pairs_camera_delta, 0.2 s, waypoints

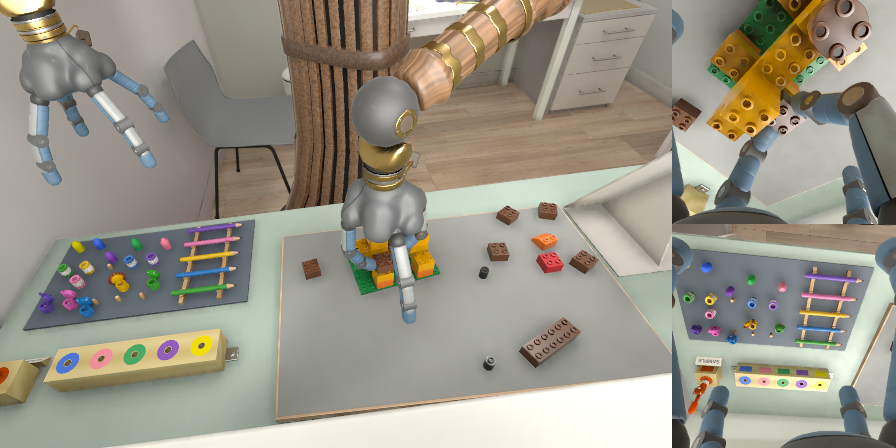R -408 -148 656, 9 70 71, 82 35 -45, 195, tips 0 -110 179, 109 0 179, 0 109 179, -109 0 179. L 84 62 638, 9 70 71, 96 -24 12, 25, tips 0 22 178, 115 0 177, 0 -22 179, -116 0 177. Base. Camera 595, -9 -70 -71

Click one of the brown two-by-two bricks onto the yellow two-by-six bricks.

R: position x=+0 y=+1 z=+0 rotation rx=-0.1 ry=+0.0 rz=+0.0 | L: position x=+2 y=+3 z=+6 rotation rx=+0.1 ry=-1.1 rz=+0.3 grip=-14 thumb thumb_x=+0 thumb_y=-25 thumb_z=-16 index index_x=+0 index_y=+0 index_z=+0 middle middle_x=+0 middle_y=+37 middle_z=-26 ring ring_x=+0 ring_y=+0 ring_z=-1 | base forward=+0 left=+0 turn_left=+0.0
